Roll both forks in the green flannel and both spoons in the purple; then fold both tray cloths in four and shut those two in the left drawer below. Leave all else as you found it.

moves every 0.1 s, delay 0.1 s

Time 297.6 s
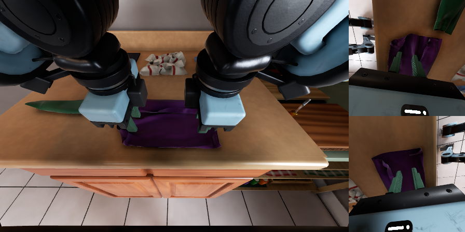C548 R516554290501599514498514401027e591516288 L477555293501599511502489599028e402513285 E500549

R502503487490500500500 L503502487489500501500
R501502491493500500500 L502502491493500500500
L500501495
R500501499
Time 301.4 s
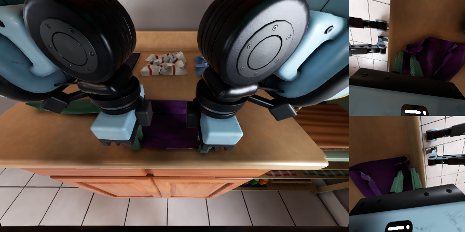C548 R517563284500600500499500400021e593522290 L478564287500600498501502600019e403517287 E500549

R500503502 L500502501
R500503502499500500496 L500503501500500500496
R500503503 L500503502
R500503503500500500497 L500503501500500501497
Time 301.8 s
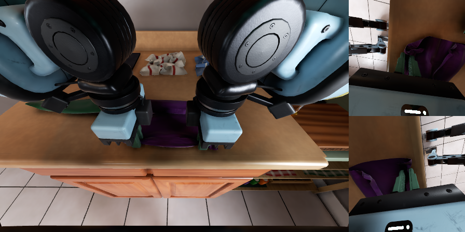C548 R517563285500600499499499400012e593523290 L478564287500600498501502600011e403517287 E500549

L499503502
R501503503500500499497 L499503502499500500497
hold
R500503503499500500495
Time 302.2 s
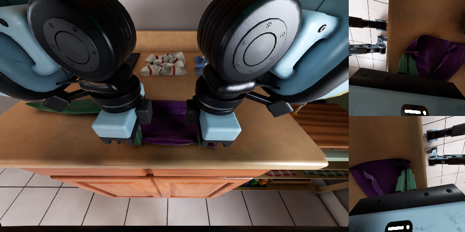C548 R517563285501600500499500400003e592523290 L478564287500600498501502600003e403518287 E500549

R500503503 L500503502
R500503503
R500503503 L499503503
R500503503
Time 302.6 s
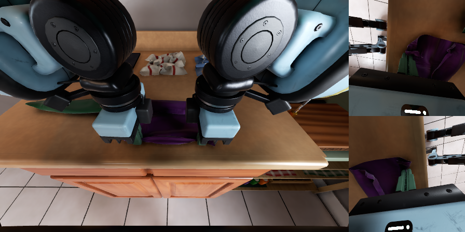C548 R517563286500600499499499400002e593523290 L478564288500600498501502600003e403518287 E500549

hold
R501503502
hold
hold
R500498502 L500498503
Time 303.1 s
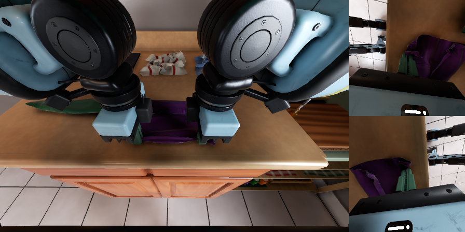C548 R517563287500600499499499400002e593523290 L478564288500600498501502600003e403518287 E500549

R500493504 L500493504500501501500
R500486505 L500486506
R500481506500501500500e499483496 L500481507
R500479508e500478494 L500479508498500501500
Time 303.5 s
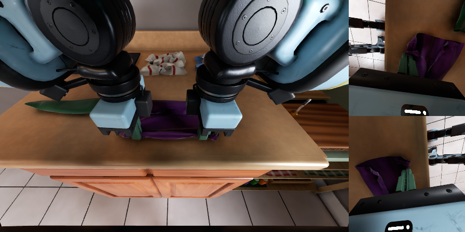C548 R517558289500600499498499400002e592519289 L478558290500600498502502600003e404515286 E500549

R500479511498500500500e499482495 L501479510497500501500
R500480513496500500500 L501480512496500500500
R500480514495500500500 L500481514495500500500
R500481516494500500500e495489498 L500482516494500500500
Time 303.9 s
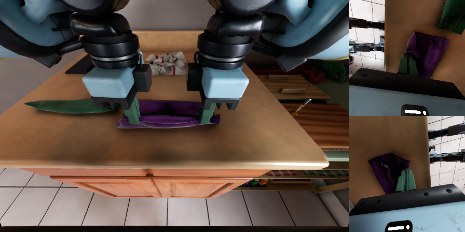C548 R517548294500600494498494400002e591514288 L478549295499600492502508600003e406513286 E500549

R500484517494500500500e494485497 L501483517494500500500e509489499
R500486519495500500500e492490499 L501485518494500501500e510484498
R500488520495500500500e490496502 L501487520494500501500e512489500
R501491522494500500500e489499503 L501491522494500500500
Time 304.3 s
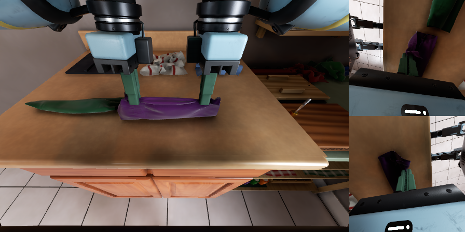C548 R517542302500599485498485401002e587510288 L478543304499598482502518598003e411508287 E500549

R501493523494500500500e489495501 L501494523495500500500
R500495524495500500500e488492500 L501495523495500500500e515496503
R500497524496500500500e486496502 L501497523495500500500e515493501
R500501523496500500500e486502504 L501500523496500500500e516497503
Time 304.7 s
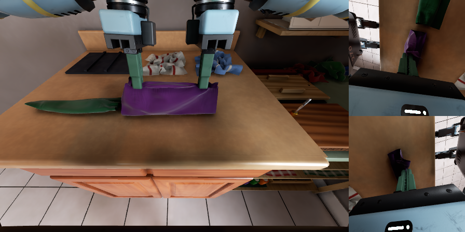C548 R517540312500597477498477403002e582508288 L478541314499597474502526597003e417507288 E500549

R501504523496500500500e485501504 L501503524496500500500e518502505
R501506523496500500500e484499503 L501506523495500500500e519502505
R500508523496500500500e482502504 L501508522496500500500e519500504
R500511521496500500500e483507505 L501510521497500500500e519503504
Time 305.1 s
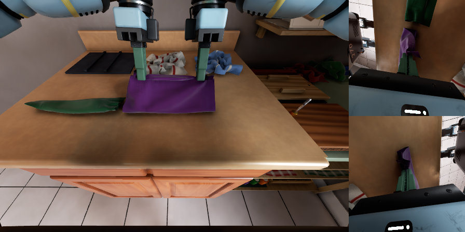C548 R517542322500595470498470405002e574508290 L479543324499595468502532595003e425507290 E500549

R500515519497500500500e484509505 L501513519497500500500e518507506
R501517518497501500500e486507504 L501516517497500500500e517508505
R501517516e487505503 L501517516498500500500e515506504
R500518513499500500500e490507503 L500518514e512507504
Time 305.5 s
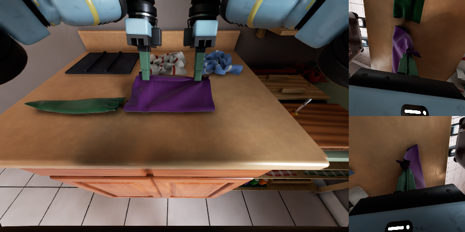C548 R517549330500594466498466406002e568511292 L479550331499593464502536593003e433510292 E500549

R500518511e492508503 L500517511499500500500e509507503
R500516508 L500515508e506509503
R500511505 L501512505e503507502
R500506502 L500506503501500500500
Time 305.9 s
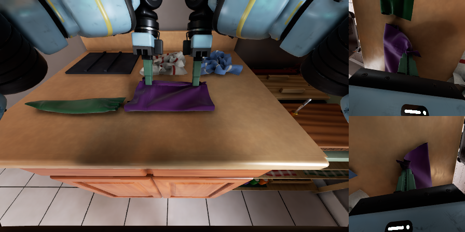C548 R517555333500594465498465406002e566514293 L479556335499593463502537593003e436513293 E500549

L500502501
hold
hold
hold
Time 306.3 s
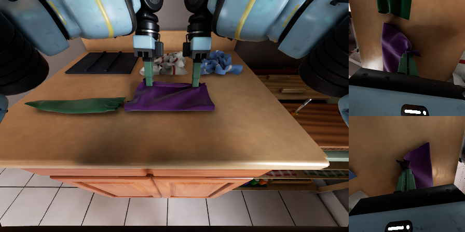C548 R517556333500594465498465406002e566515293 L479557335498593464502536593003e436513293 E500549

R500502502 L500502501
R500504503 L500504503501499500500
R500506504501500500500 L500507505
R500507504502500500500 L500509506502499499500
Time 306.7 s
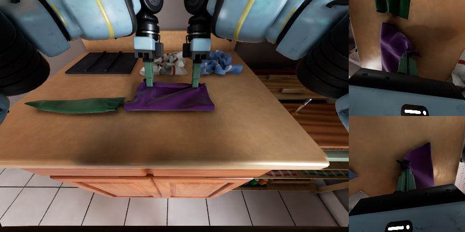C548 R517557335500594466498466406002e565516293 L479558337499593464502536593003e436514293 E500549

R500508504503499500500 L501510505503500499500
R500508504 L501509504503500500500
R500507503502500500500 L500508504
R500506502 L500506503
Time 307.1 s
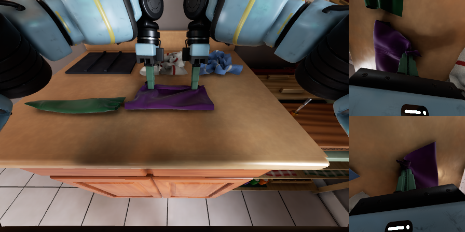C548 R517560336500595469499469405002e566517294 L479562339499595468501532595003e435516294 E500549

L500503501
R500501500 L500501500
hold
hold
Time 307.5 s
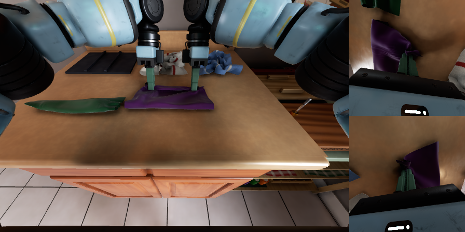C548 R517561336500595470498470405002e566517294 L479563339499595468501532595003e435516294 E500549

hold
R500500502501500500510 L500500501501500500506
R500499503502500500517 L500499503502500499517
R500497504503500500500 L500497504504500499500
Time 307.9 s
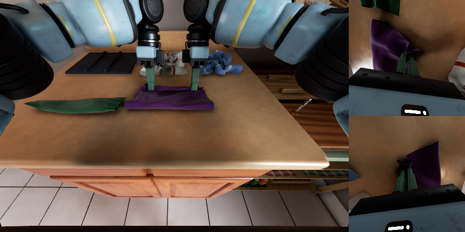C548 R517561337500596471498471404019e566517294 L479563339500595469501531595020e435516294 E500549

R500496504505500500504 L499495504506500500504
R501493504507500500500 L498492504507500500500
R502490503508500500504 L498489502508500500504
R503486499508500500500 L495487499508500500500
